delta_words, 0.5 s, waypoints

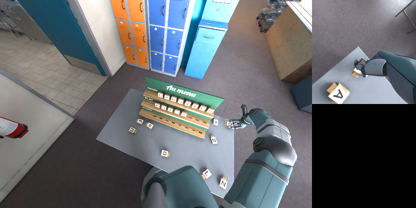R 582 796 305, -58 80 16, 77 60 -22, 0, tips 52 61 110, 21 42 64, 4 51 120. Base. Head 70 58. Camera 828, 0 84 54, 100 0 0

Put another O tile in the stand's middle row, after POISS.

R left 28 up 55 near 15 tipaway 5 ccw 7 tipright 5 open 1t494503500i500500500m500498499 B500500500 E500500
